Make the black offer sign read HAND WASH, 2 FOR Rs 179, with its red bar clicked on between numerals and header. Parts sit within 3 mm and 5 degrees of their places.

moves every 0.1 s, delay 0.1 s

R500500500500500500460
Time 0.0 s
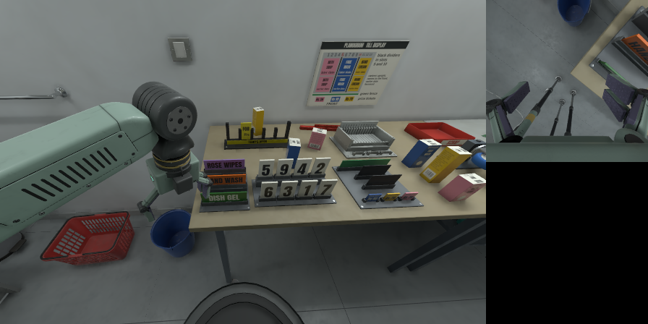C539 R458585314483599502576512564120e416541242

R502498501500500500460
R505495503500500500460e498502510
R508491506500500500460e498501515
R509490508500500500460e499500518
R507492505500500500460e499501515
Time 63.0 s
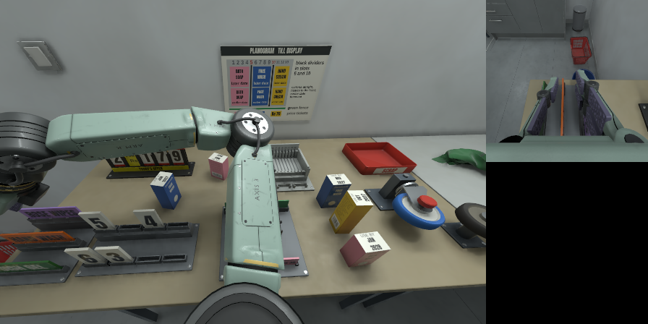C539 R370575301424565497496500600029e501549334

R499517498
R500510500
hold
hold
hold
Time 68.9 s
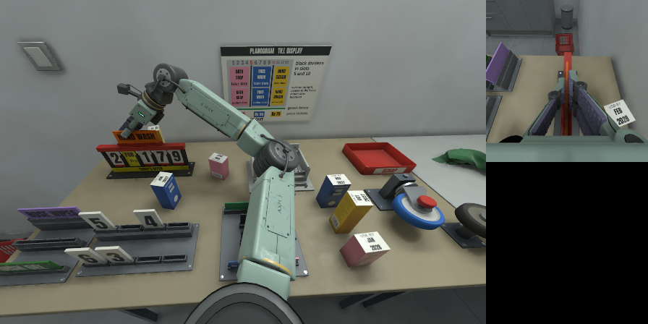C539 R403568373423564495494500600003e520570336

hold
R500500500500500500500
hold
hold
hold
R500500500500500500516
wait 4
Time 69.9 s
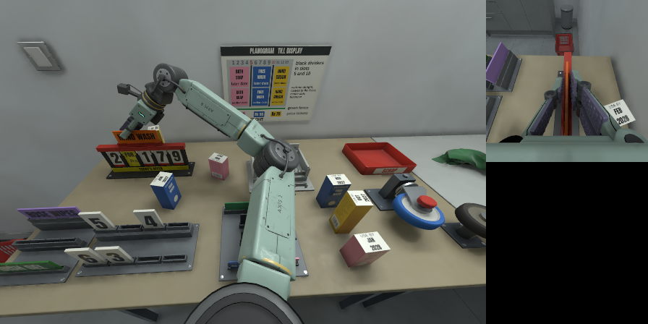C539 R403568373423564495494500600017e520570336

hold
R500500500500500500504
R500495500500499500500
R500489500500499500511
R501478498
R502469496500500500516
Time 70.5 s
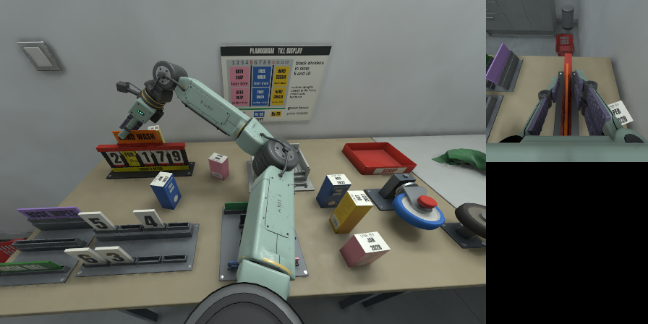C539 R403566373423564495493500600029e519569336

R508468487
R514474477500500500520
R520480468
R522485463500500500516
R523488461
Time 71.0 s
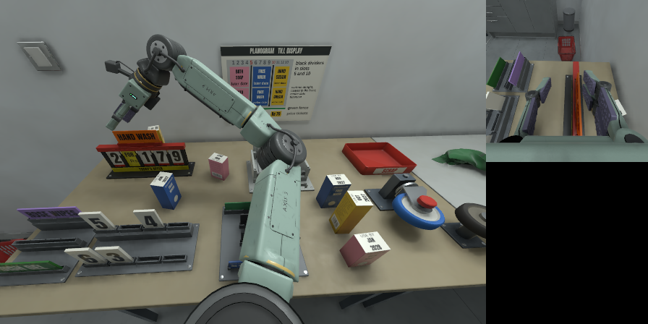C539 R408552364423564495494500600057e523562334

R523488462500499500517
R522489465
R519490470499500500505
R513494477
R509496484
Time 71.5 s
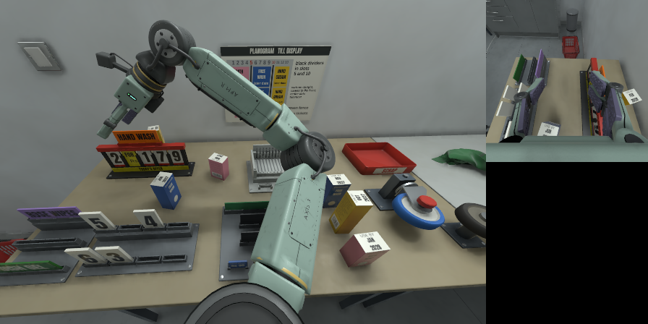C539 R419546346423564496494500600080e537560328

R504498492
R501499497
R500500500
hold
hold
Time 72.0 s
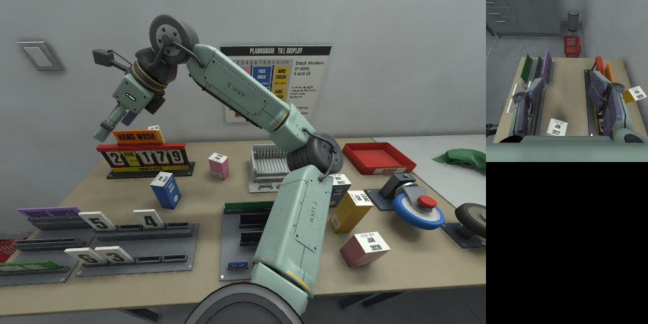C539 R421545341423564495494500600080e539559327

hold
hold
hold
hold
hold
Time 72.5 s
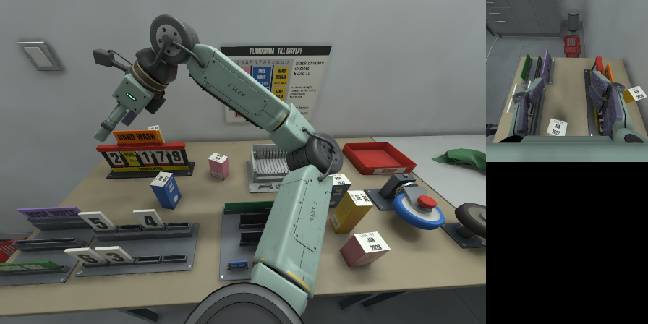C539 R421545342423564495494500600080e539559327

hold
hold
hold
hold
hold
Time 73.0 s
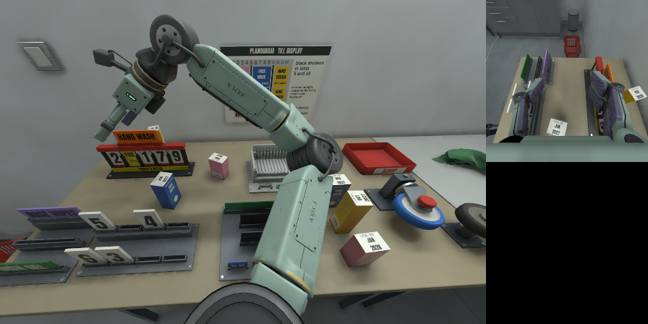C539 R421545342423564495494500600080e539559327

done
